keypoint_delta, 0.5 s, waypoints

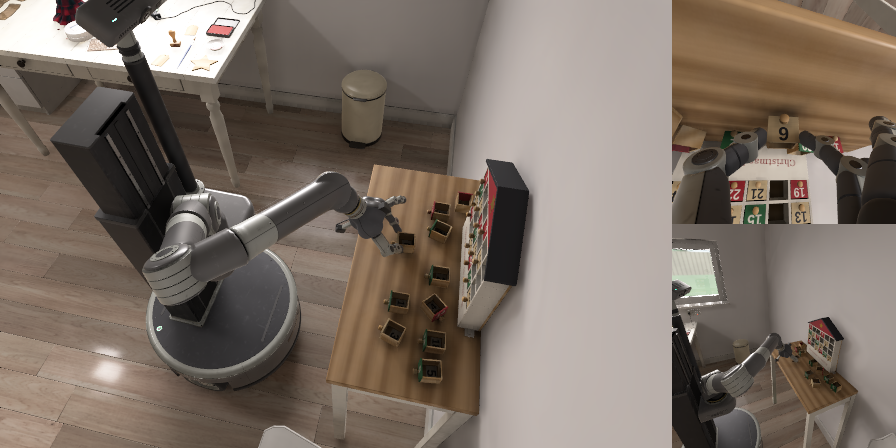R 164 1000 669, 64 77 2, 3 -4 100, 41, tips 0 -34 176, 30 113 166, 0 30 178, -30 114 165. Base. Camera 1050, 0 81 58, 100 1 0

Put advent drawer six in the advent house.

R515425457502500514501501484t500503499i500497503m500495499r500495504
